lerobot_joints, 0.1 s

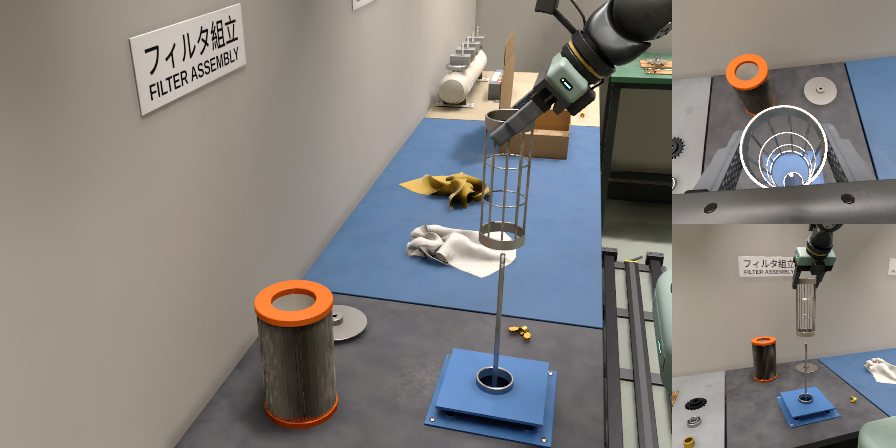R joints -38 -14 10 115 -39 53 -114, 397 233 1257, 71 -1 -71, -2 -100 0, 66. Torso joints 522. Camera 309 1178 1545, 31 -86 -42, -95 -32 -4
{"j1.pos": -37.9, "j2.pos": -13.8, "j3.pos": 9.5, "j4.pos": 115.2, "j5.pos": -38.8, "j6.pos": 52.5, "j7.pos": -114.1, "grip.pos": 60, "t1.pos": 522.2}

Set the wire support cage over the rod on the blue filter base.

{"j1.pos": -37.9, "j2.pos": -13.7, "j3.pos": 9.6, "j4.pos": 115.3, "j5.pos": -38.9, "j6.pos": 52.3, "j7.pos": -113.9, "grip.pos": 50, "t1.pos": 522.2}
